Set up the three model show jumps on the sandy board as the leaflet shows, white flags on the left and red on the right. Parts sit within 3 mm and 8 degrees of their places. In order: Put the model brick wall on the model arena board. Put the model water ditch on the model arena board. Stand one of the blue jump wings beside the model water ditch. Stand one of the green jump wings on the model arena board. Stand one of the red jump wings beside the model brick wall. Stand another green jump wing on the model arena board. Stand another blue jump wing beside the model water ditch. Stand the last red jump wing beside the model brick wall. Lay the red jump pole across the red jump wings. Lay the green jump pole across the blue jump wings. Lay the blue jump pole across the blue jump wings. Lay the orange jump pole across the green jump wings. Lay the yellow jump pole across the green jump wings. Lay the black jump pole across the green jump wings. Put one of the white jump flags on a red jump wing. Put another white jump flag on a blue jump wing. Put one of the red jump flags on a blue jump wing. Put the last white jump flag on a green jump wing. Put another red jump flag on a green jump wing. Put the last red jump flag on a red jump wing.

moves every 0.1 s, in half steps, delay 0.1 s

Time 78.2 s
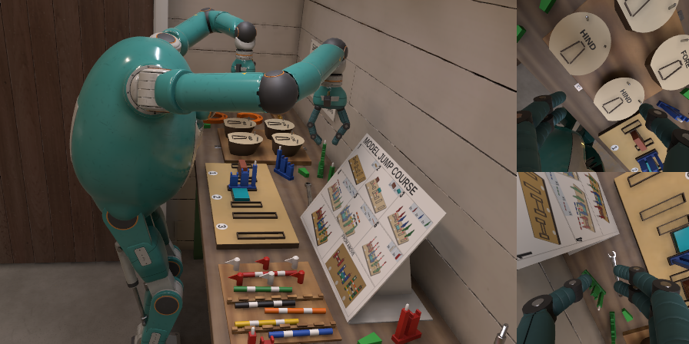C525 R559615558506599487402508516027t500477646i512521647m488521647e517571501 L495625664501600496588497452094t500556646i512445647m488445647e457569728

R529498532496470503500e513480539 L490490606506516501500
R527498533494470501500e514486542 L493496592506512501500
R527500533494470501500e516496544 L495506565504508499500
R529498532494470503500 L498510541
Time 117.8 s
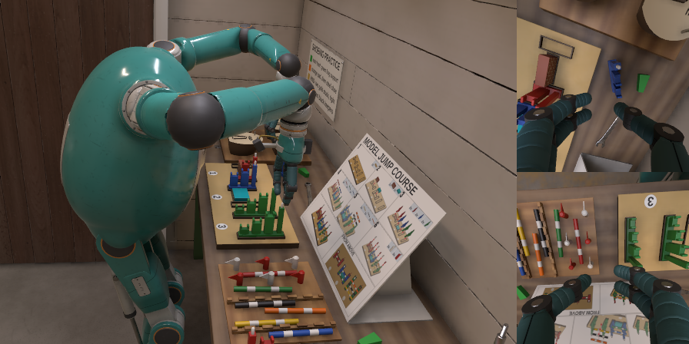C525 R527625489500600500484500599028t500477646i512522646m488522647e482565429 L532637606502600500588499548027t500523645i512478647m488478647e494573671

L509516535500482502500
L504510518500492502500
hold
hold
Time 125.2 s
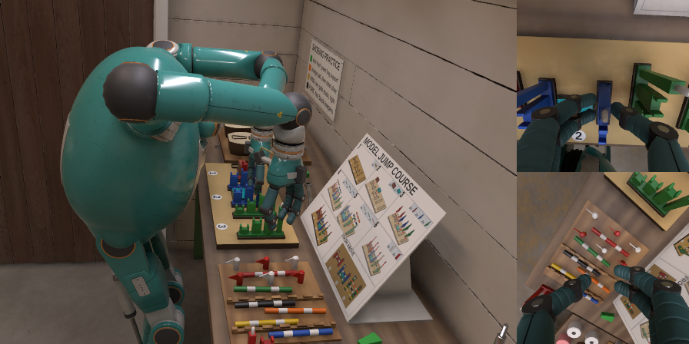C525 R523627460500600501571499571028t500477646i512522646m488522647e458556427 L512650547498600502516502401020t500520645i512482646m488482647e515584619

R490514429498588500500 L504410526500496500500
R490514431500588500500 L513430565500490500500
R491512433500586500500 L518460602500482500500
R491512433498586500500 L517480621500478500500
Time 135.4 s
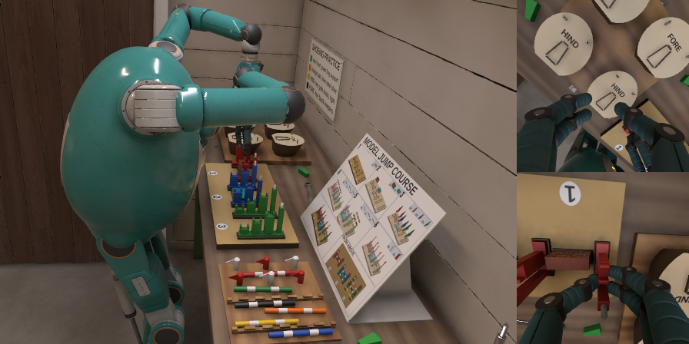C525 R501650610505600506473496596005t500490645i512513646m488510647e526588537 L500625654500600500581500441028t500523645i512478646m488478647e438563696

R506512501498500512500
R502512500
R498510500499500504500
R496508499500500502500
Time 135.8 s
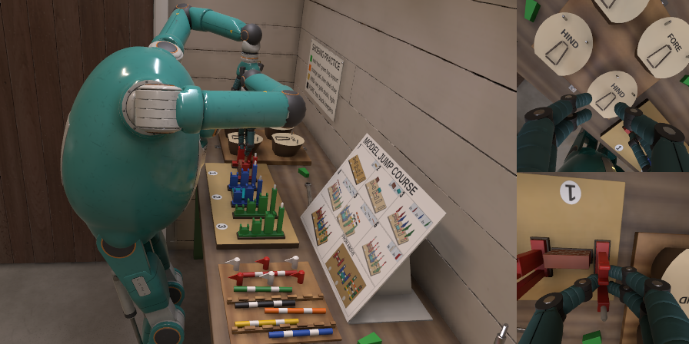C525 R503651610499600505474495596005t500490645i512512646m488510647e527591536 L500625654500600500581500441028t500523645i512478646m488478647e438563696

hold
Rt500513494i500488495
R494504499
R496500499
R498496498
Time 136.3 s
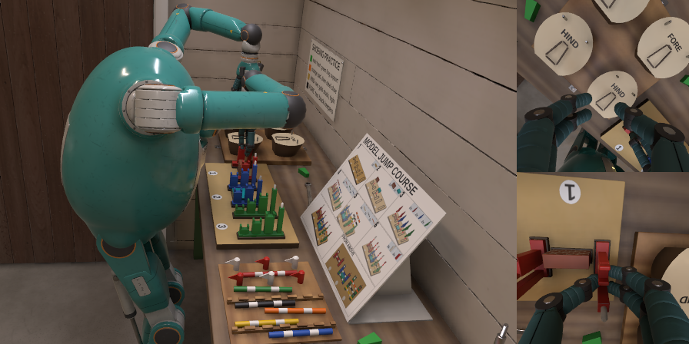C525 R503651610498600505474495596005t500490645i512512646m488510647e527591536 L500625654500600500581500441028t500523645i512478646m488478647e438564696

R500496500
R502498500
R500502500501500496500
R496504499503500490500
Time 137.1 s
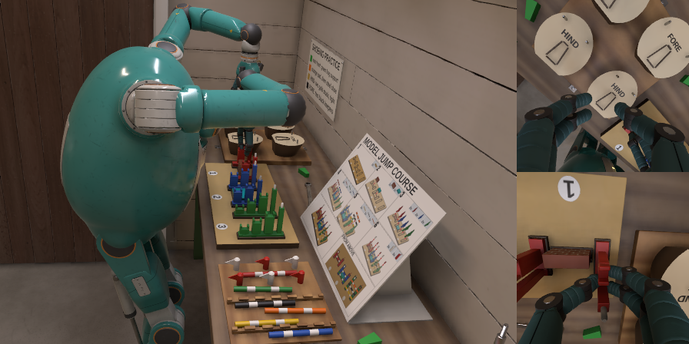C525 R503651610504600507474495596005t500490645i512512646m488510647e527590536 L500625654500600500581500441028t500523645i512478646m488478647e438563696

hold
R496506499
hold
R496504499500500498500
R496502501501500496500
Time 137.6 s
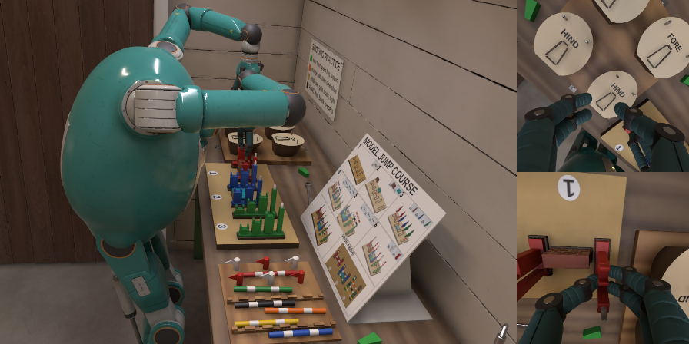C525 R503651610505600507474495596005t500490645i512512646m488510647e527590536 L500625654500600500581500441028t500523645i512478646m488478647e438564696

R496504501
R496508501500498498500
hold
R500502500500500500500
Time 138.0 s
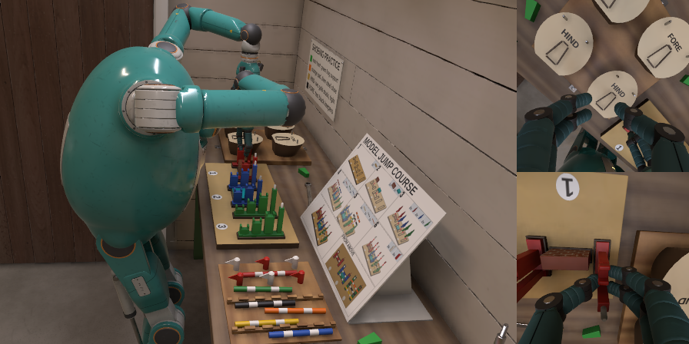C525 R503652610507600507473495596005t500490645i512512646m488510647e527590536 L500625654500600500581500441028t500523645i512478646m488478647e438564696

hold
hold
Rt500512495i500489495m500489495
R500504500t500505498i500495498m500495498
Rt500499500i500501500m500501500
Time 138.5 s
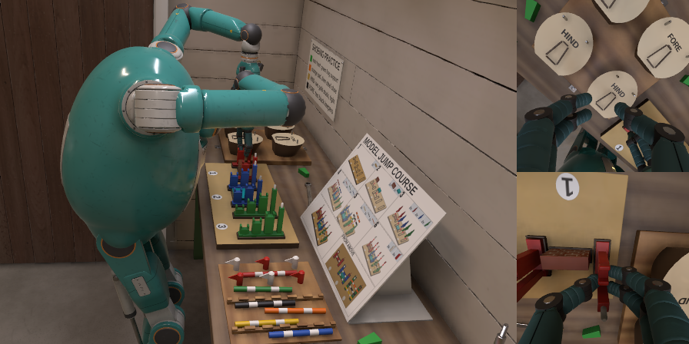C525 R503652610507600507473495596005t500489645i512512646m488510647e527590536 L500625654500600500581500441028t500523645i512478646m488478647e438563696

R498504500t500498500i500502500m500502500
Rt500497500i500503500m500503500
R498500500t500497500i500503500m500504500
R500482500t500490500i500509500m500510500
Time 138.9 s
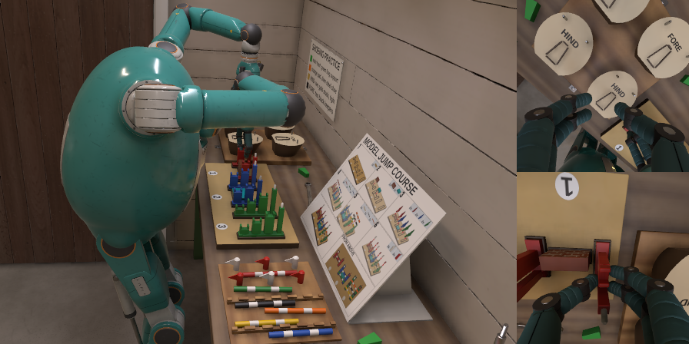C525 R502653610507600507473495596011t500486645i512515646m488513647e527590536 L500625654500600500581500441028t500523645i512478646m488478647e438564696

R500460500i500508500
R502442500i500504500
R502432500
R500440500
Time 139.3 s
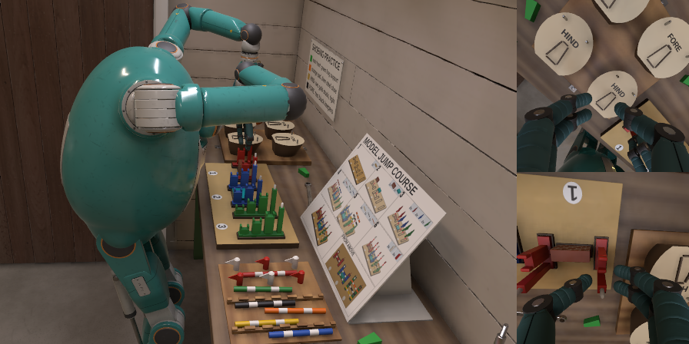C525 R503643610507600507473495596028t500477646i512522646m488521647e527586536 L500625654500600500581500441028t500523645i512478646m488478647e438563696

R500456500
R500476500
hold
hold
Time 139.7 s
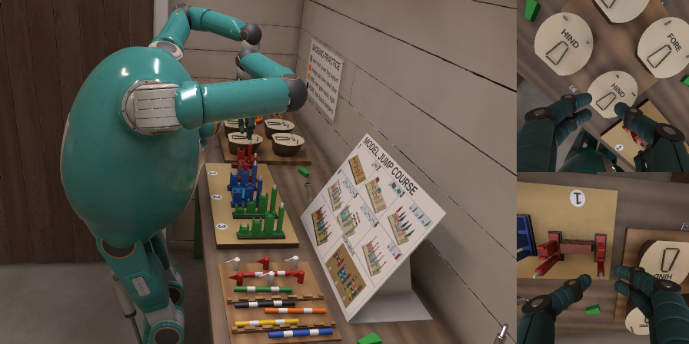C525 R502635610507600507473495596028t500477646i512521646m488522647e527581536 L500625654500600500581500441028t500523645i512478646m488478647e438563696

R500500502
hold
R500500500 B499500500
B492503500
B478507500
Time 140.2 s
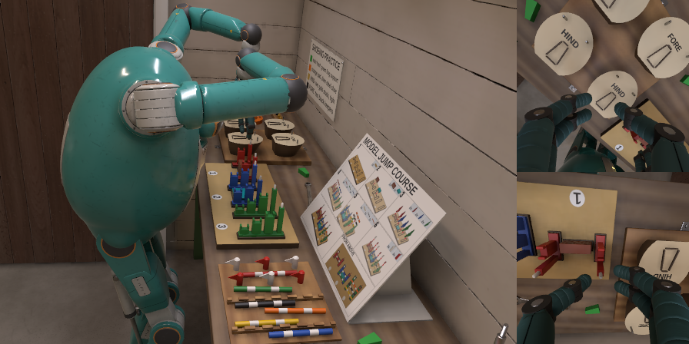C525 R502635610507600507473495596028t500477646i512521646m488522647e526581536 L500625654500600500581500441028t500523645i512478646m488478647e438563696

B464512500
B453515500
B448517500
L498500500 B448516500
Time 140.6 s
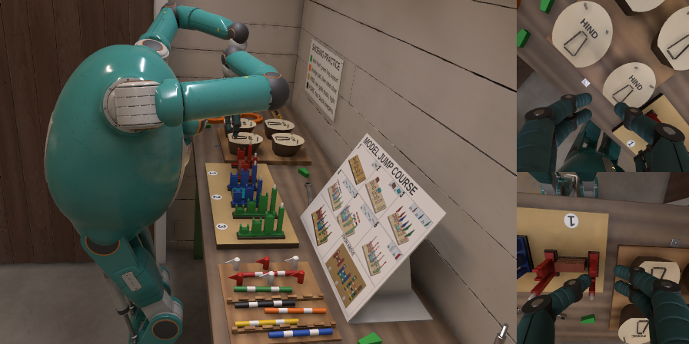C525 R488635612506600507473495596028t500477646i512521646m488522647e512581538 L486625657500600500581500441028t500523645i512478646m488478647e423563698

B454514500
B464511500
B479507500
hold
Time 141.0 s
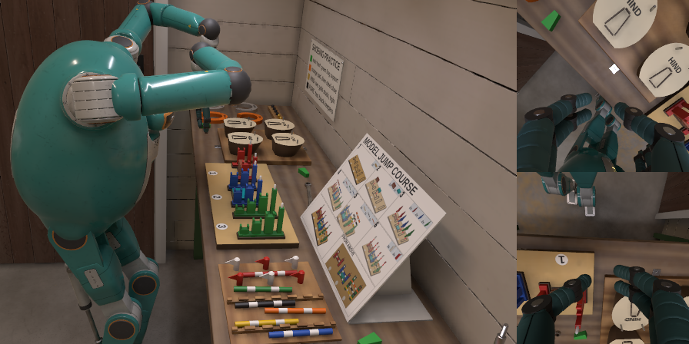C525 R466634615507600507473495596028t500477646i512521646m488522647e491581541 L463625660500600500581500441028t500523645i512478646m488478647e402563701

hold
hold
hold
hold
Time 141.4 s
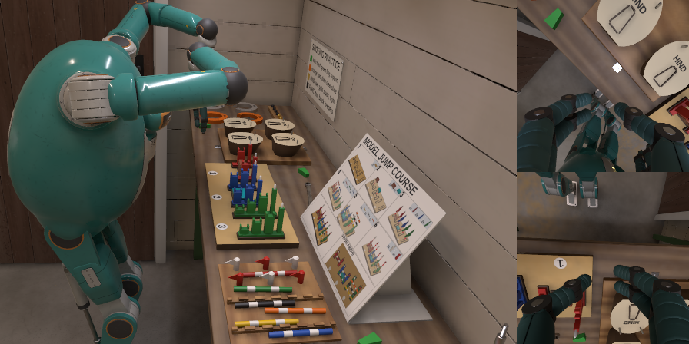C525 R466635616506600507473495596028t500477646i512521646m488522647e489581542 L463625660500600500581500441028t500523645i512478646m488478647e400564702

hold
hold
hold
hold
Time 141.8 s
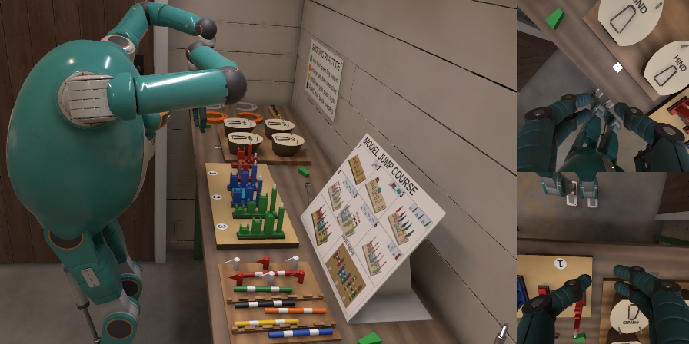C525 R465635616507600507473495596028t500477646i512521646m488522647e489581542 L462625660500600500581500441028t500523645i512478646m488478647e400563702

hold
R512492482500504500500t500494500i500506501m500506500
R527484460502508500500t500486500i500515501m500514500
R543488433502516500500t500478500i500522500m500522500
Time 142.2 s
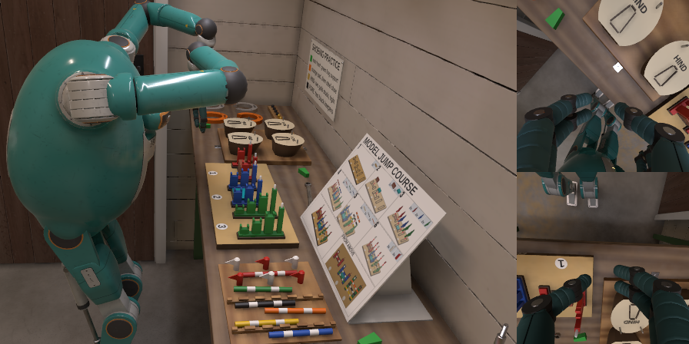C525 R466634614507600507474495596030t500476646i512522646m488523647e490580540 L462625660500600500581500441028t500523645i512478646m488478647e400563701

R555498414502522500500t500474500i500527500m500526500
R561504403504526499500t500474500i500528500m500528500
R561506399506528499500t500473500i500524500m500528499
R556508395506532501500t500477500i500521500m500521500
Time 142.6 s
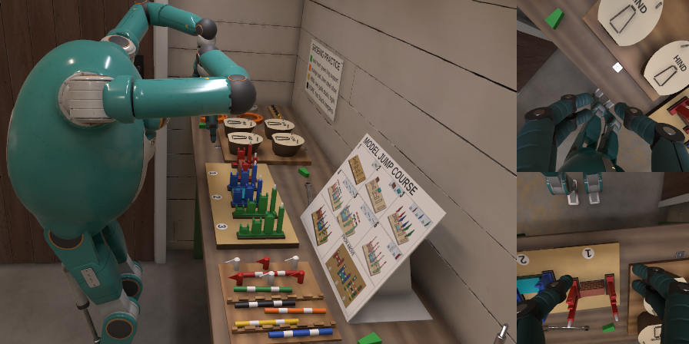C525 R477633597509599509489492599084t500449646i512550648m488550648e495581520 L462625660500600500581500441028t500523645i512478646m488478647e400563701

R550508394504532501500
R541508391504534499500i500510499m500508499
R533508388506536499500t500497499e477500376
R525508388506536501500e464496374
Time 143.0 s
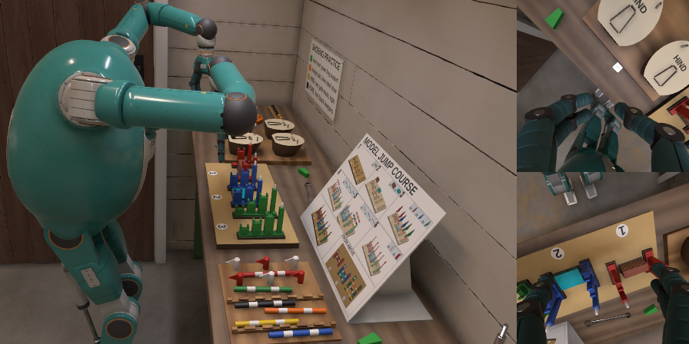C525 R489634573511599511514487598126t500426646i512571647m488572647e495584493 L462625660500600500581500441028t500523645i512478646m488478647e400563702

R519508386506536503500
R514508385508536501500
R510510384508538501500
R510508385508538503500
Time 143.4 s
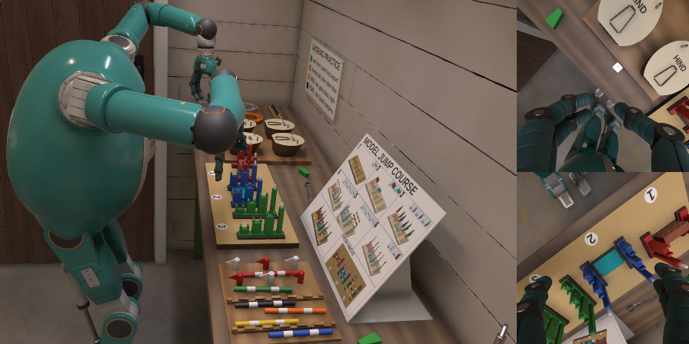C525 R493636548514598514540481590126t500425645i512573647m488574647e484583465 L462625660500600500581500441028t500523645i512478646m488478647e400563702

R514508385508538503500
R521508386508536503500
R527508387508536503500
R535508390508536501500
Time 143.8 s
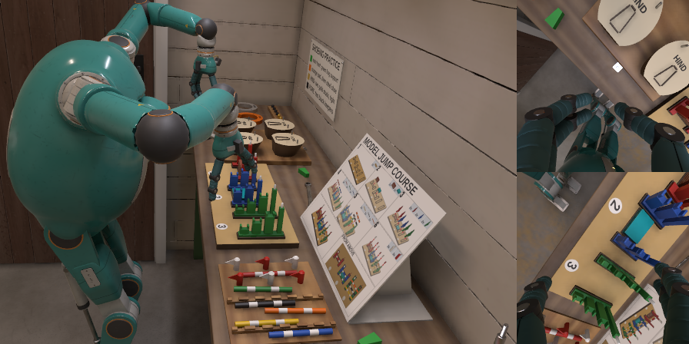C525 R497638523516597517565477573126t500425645i512573647m488574647e463578442 L462625660500600500581500441028t500523645i512478646m488478647e400563702

R541508391508534503500
R550508394508532503500
R556510395508532503500
R561514399508530503500
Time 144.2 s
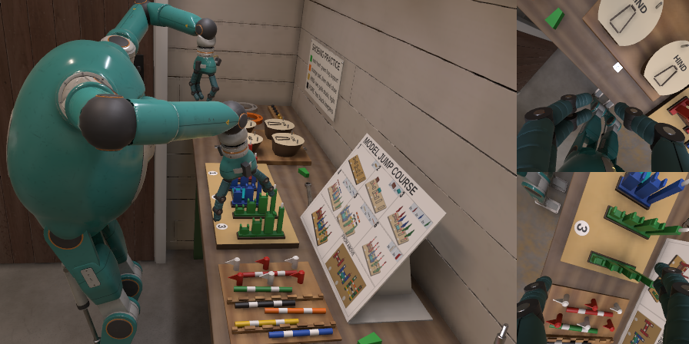C525 R506640499519596519581474552126t500425645i512573647m488574647e444570433 L462625660500600500581500441028t500523645i512478646m488478647e400563702

R561520403508528501500
R553532416506524501500
R542544436504518501500
R525546462502512502500
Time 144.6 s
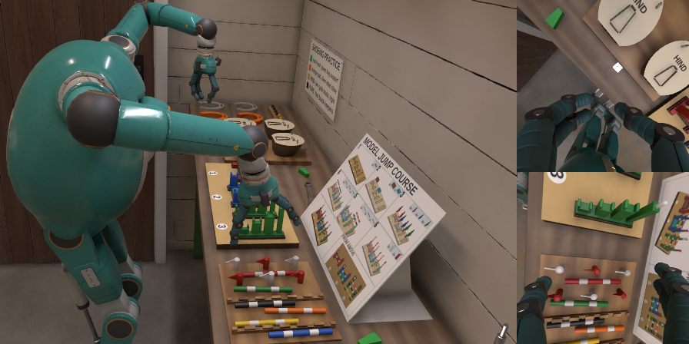C525 R519645478521595522591473531126t500425645i512573647m488574647e441570432 L462625660500600500581500441028t500523645i512478646m488478647e400563702

R510536483502506500500
R501522496500504500500
hold
hold
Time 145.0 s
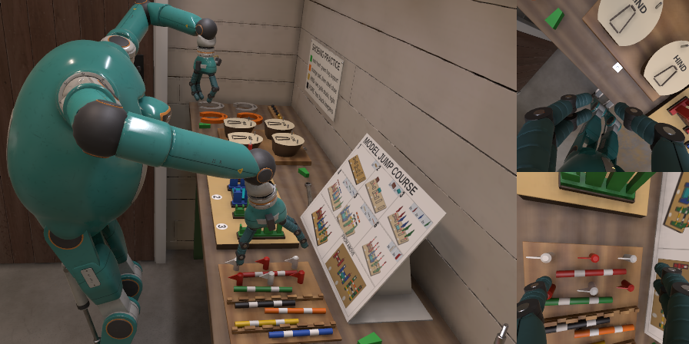C525 R522653473522595522593473525126t500425645i512573647m488574647e443574432 L462625660500600500581500441028t500523645i512478646m488478647e400563702

hold
R496510499
R490520497
R490528499
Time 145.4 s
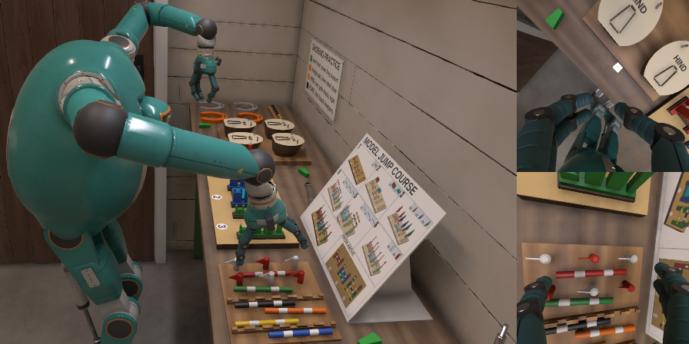C525 R522653473522595522593473525126t500425645i512573647m488574646e443574432 L462625660500600500581500441028t500523645i512478646m488478647e400563701

R496528501
R498524500500498500500e508502501
R500516500
R504508501
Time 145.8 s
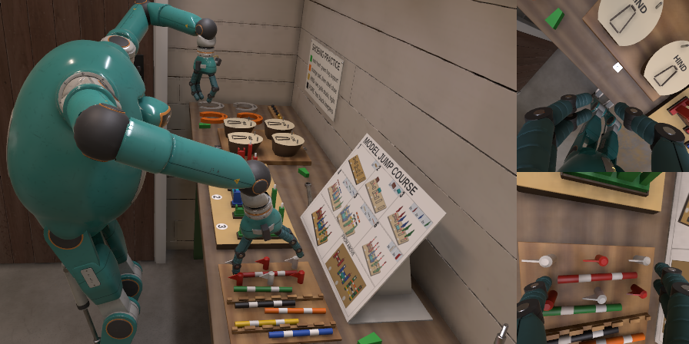C525 R520659472522595521593473525126t500425645i512573647m488574646e444575432 L462625660500600500581500441028t500523645i512478646m488478647e400564702

R508502503
R512500502
R514500502
R518502501499500504500
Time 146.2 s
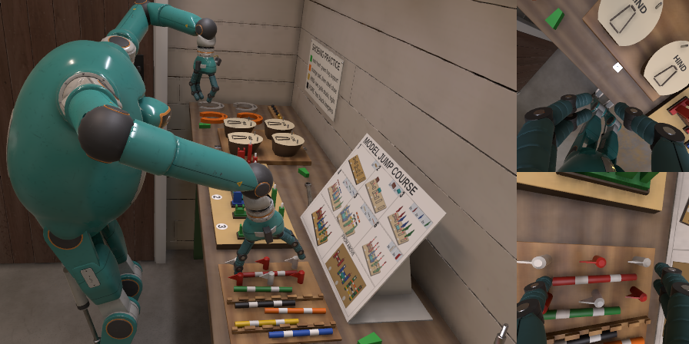C525 R522660473522595522593473526126t500425645i512573647m488574646e446576433 L462625660500600500581500441028t500523645i512478646m488478647e400564702

R523506503499500508500
R525510505498502514500
R523512505497502519500
R521512505495500521500
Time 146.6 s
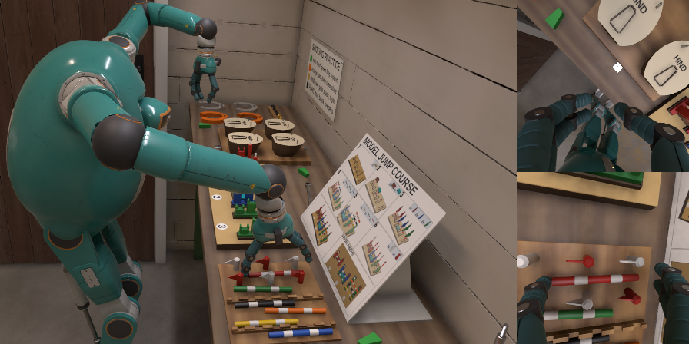C525 R527662474516597521594479525126t500425645i512573647m488574646e451580435 L462625660500600500581500441028t500523645i512478646m488478647e400564702

R517514504495500521500
R512512502496500517500
R508510501498500512500
R502506500499500508500
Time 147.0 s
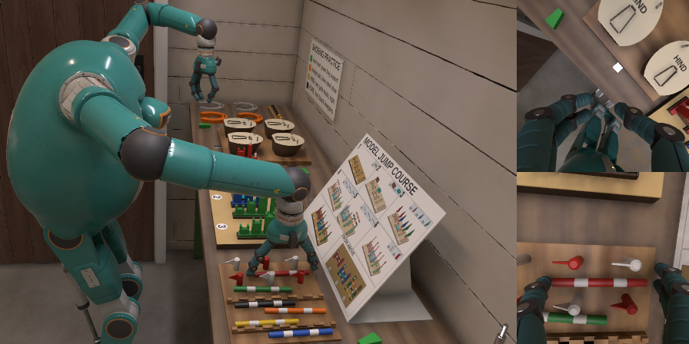C525 R530664474501598518596494526126t500425645i512573647m488574646e461587440 L462625660500600500581500441028t500523645i512478646m488478647e400564702

R496504499499500504500
hold
hold
hold
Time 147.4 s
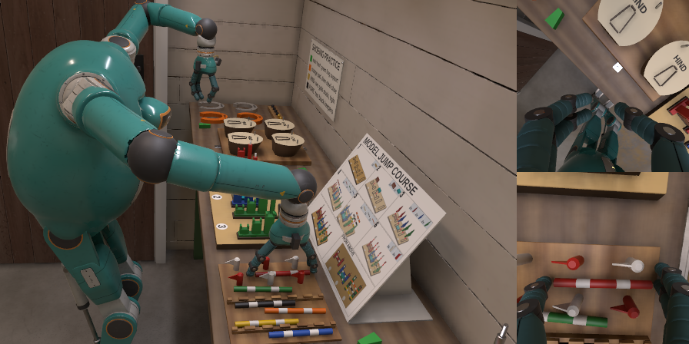C525 R530665474497598517597498526126t500425645i512573647m488574646e463588441 L462625660500600500581500441028t500523645i512478646m488478647e400564702

Rt500506500i500492500m500491500
Ri500490500m500490500
Rt500505500i500496500m500495500
Rt500499500i500497499m500502500
Rt500505503i500500501m500495502
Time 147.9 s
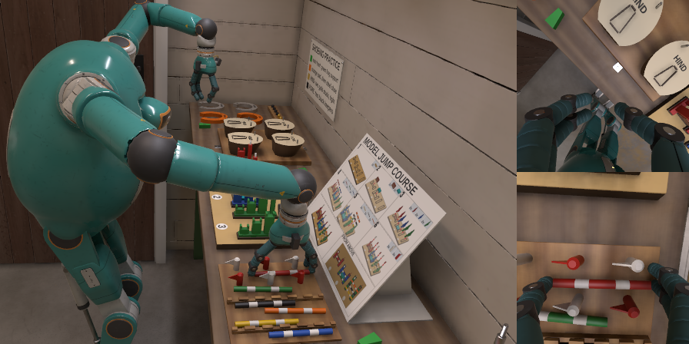C525 R530665474497598517597498526123t500428645i512566647m488570646e463588441 L462625660500600500581500441028t500523645i512478646m488478647e400564702

Rt500510504i500495502m500490503
Rt500514504i500493502m500488503
Rm500488503
R500486500
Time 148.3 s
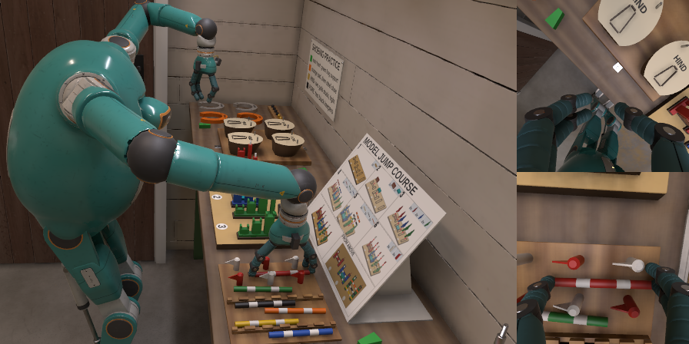C525 R530665474497599517597499526118t500430646i512561649m488570646e463588441 L462625660500600500581500441028t500523645i512478646m488478647e400564702

R500462500t500511502i500498500m500486503
R501430504500496498500t500510502m500485503
R498404512500488498500i500499500
R492398529498480498500
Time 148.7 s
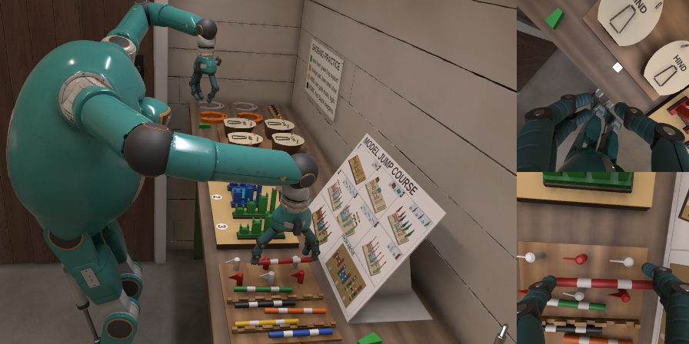C525 R530654475498599517596498528116t500431646i512558649m488571646e462584440 L462625660500600500581500441028t500523645i512478646m488478647e400564702

R486404558497472496500e503464508
R481428583497466494500e514472514
R476456602497464494500
R471486613497462496500
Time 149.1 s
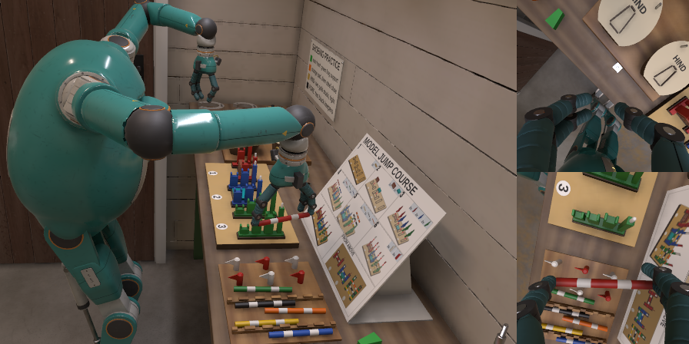C525 R526635489498599514587495549116t500431646i512557649m488571646e462577442 L462625660500600500581500441028t500523645i512478646m488478647e400563701

R473492615497460494500
R473498615497460494500
R471500615497458496500
R471500615497458496500e555508559
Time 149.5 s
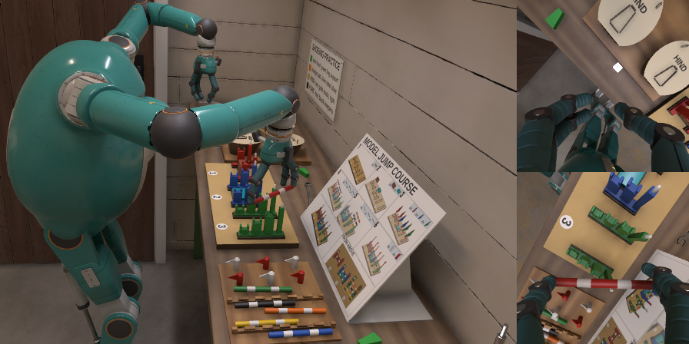C525 R520634514498599510568493573116t500431646i512557649m488571646e471579449 L462625660500600500581500441028t500523645i512478646m488478647e400564702

R473500615497456496500e556504567
R473500613497456496500
R471504613495458497500t500509502m500484504
R473498615497458496500
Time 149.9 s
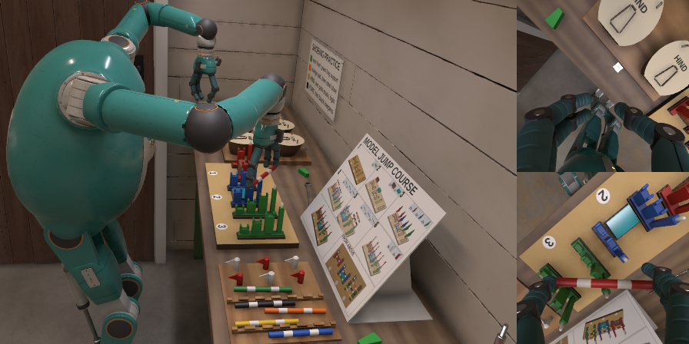C525 R513634539498600507540494592116t500431646i512557649m488571646e484581464 L462625660500600500581500441028t500523645i512478646m488478647e400564702

R473500615497458496500
R471500613495458497500
R471500615496460499500e529496611
R472502617498464498500e520494614
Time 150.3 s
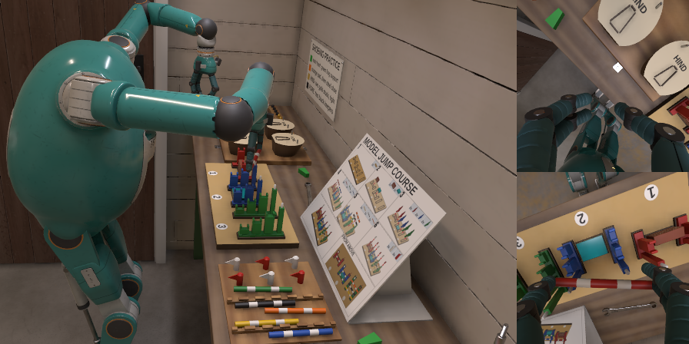C525 R507634564499600503508497600116t500431646i512557649m488570646e494583486 L462625660500600500581500441028t500523645i512478646m488478647e400564702

R472504617498466498500
R473512609498468498500
R477524594498474498500
R483530567500482498500
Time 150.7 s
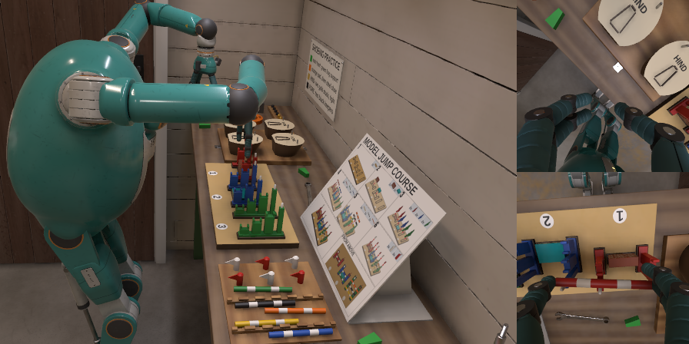C525 R501636589499600500483500599116t500431646i512557649m488570646e496583511 L462625660500600500581500441028t500523645i512478646m488478647e400563702

R491534534502490500500
R497528510502496500500
R500514502
hold
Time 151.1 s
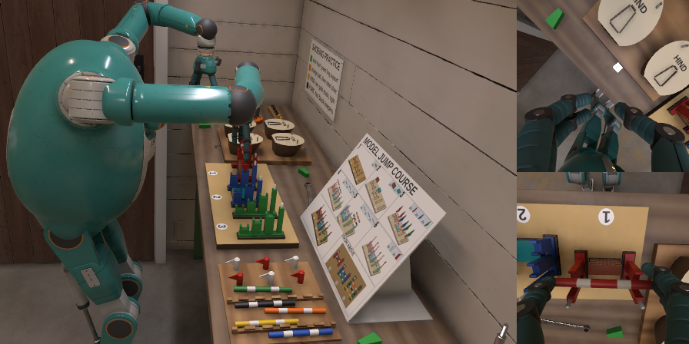C525 R499643596500600500476500597116t500431646i512557649m488570646e496587521 L462625660500600500581500441028t500523645i512478646m488478647e400563702

R500500500
hold
R500500502498500500500
R503500504498498500500
R501500506498498500500
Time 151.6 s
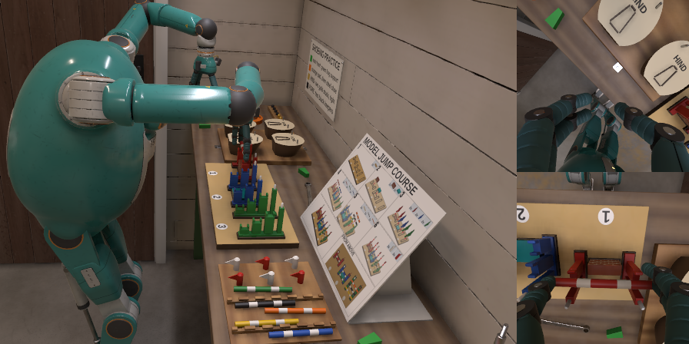C525 R499643596500600499476500597116t500431646i512557649m488570646e495587521 L462625660500600500581500441028t500523645i512478646m488478647e400563702

hold
R500504500
R500508500
R500512500t500509502m500483504
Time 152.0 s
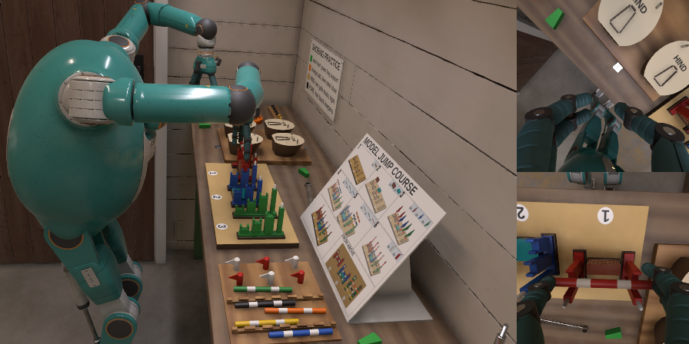C525 R499643597500600499476501597116t500431646i512557649m488570646e495587523 L462625660500600500581500441028t500523645i512478646m488478647e400563701

R500512500
R500512500
R500510500
R500510500
